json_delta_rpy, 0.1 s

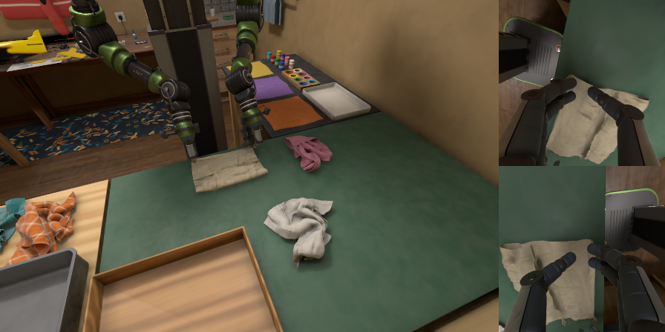R 315 -80 45, 1 0 -100, -100 0 -1, 17, tips 0 -17 146, 12 16 147, -12 16 146. L 322 154 45, 0 0 -100, 97 24 0, 16, tips 0 17 145, 12 -16 147, -12 -16 147. Base. Camera 986 -65 600, -68 21 -70, 32 95 -4

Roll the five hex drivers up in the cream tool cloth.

{"right": {"position": {"x": -1.2, "y": 0.2, "z": -0.8}}, "left": {"position": {"x": -1.5, "y": -0.3, "z": -0.6}}}
